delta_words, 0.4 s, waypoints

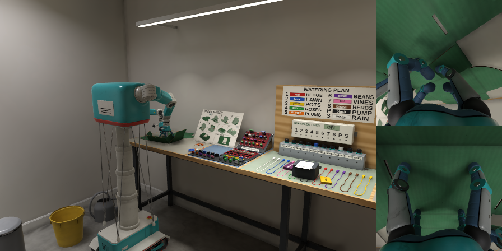R -205 592 2358, 0 100 0, -17 0 99, 126, tips 0 -73 123, 73 0 123, 0 73 123, -73 0 124. L -229 576 2481, 20 98 -5, -84 20 50, 5, tips 0 -1 123, 19 0 91, 0 -20 91, -19 0 91. Base. Camera 1454, 0 20 98, 100 2 0

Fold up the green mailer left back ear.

R down 16 near 2 tipaway 0 close 8t500510503i491500503m500496501r505500501 L right 4 down 10 near 1 tipaway 1 tipleft 2 open 1t500500500i500500500m500500500r500500500 B500500500
